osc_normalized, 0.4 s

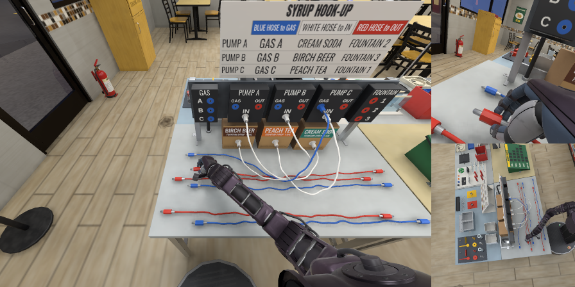R 525 -5 49, 21 41 -89, 98 -13 18, 11, tips 13 28 104, 20 53 105, 5 51 105, -8 35 48, -18 35 43. Base. Head -9 49. Camera 128 -14 661, 65 -10 -75, -15 -99 0

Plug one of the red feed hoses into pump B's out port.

[-0.018, -0.011, 0.080, 0.021, 0.034, -0.021, 1.00, 0.000, 0.000, 0.000, 0.000, 0.000, 0.000, 0.000, 0.000, 0.000, -0.006, 0.005, -0.005, 0.000, 0.000, 0.000, 0.000, 0.000, 0.000, 0.000, 0.000]
